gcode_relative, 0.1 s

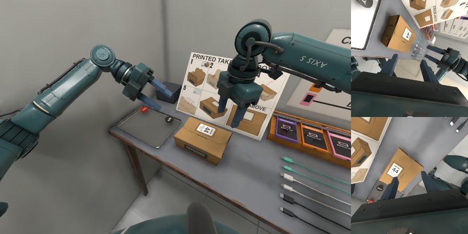R 455 -100 194, 1 0 -100, -90 -44 -1, 60. L 488 107 208, -6 -81 -58, -3 -58 81, 60. Base. Head 8 40. Camera 113 12 462, 76 11 -64, 14 -99 0

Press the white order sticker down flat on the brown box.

T1 G91 G1 X-0.4 Y-0.4 Z0.5
